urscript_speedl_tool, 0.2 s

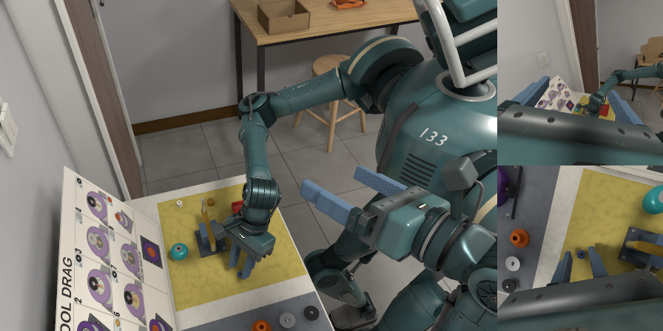R -37 805 499, -23 94 -24, -71 0 70, 31. L 109 380 360, -66 11 74, 72 38 59, 110. Base. Camera 841, -1 69 72, 100 2 0

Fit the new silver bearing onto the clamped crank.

speedl(in_tool([-0.006, -0.002, 0.014, 0.00, 0.00, 0.00]), a=5) # right
rq_move(183) # right
speedl(in_tool([0.000, 0.000, 0.000, 0.00, 0.00, 0.00]), a=5) # left
rq_move(0) # left
set_base([0.000, 0.000, 0.00])
